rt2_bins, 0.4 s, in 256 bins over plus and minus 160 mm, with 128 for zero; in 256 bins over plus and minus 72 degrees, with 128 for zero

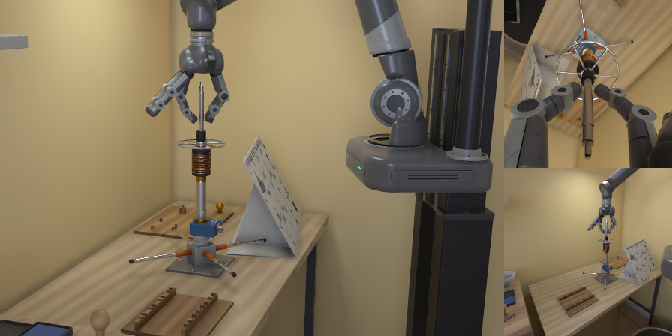R 532 -95 403, 0 0 -100, 98 20 0, 17, tips 0 -21 176, 30 125 157, 0 19 178, -30 124 157. Base. Camera 543 1617 656, -8 -97 -22, -100 8 2

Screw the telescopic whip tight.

0 127 129 128 128 128 205 238 128 131 128 128 128 128 128 124 128 128 128 128 128 128 128
